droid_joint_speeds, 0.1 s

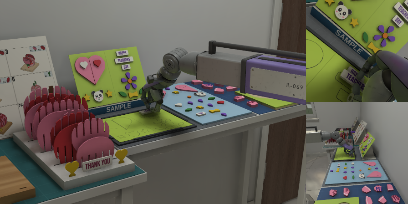R joints 2 88 134 -12 -53 21, 774 -37 11, 0 0 -100, 95 -31 0, 0, tips 18 35 104, 18 62 104, 7 33 70, -8 29 64, -17 31 56. Torso joints 546. Base. Camera -221 1232 601, 58 -75 -33, -78 -62 2

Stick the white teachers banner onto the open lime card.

[0.00, -0.07, -0.007, -0.01, 0.07, 0.02, 1.00, 0.000, 0.000, 0.000, 0.000, 0.000, 0.000, 0.000, 0.000, 0.000, 0.000, 0.000, 0.000, 0.000, 0.000, 0.000, 0.000, 0.000, 0.000, 0.00]
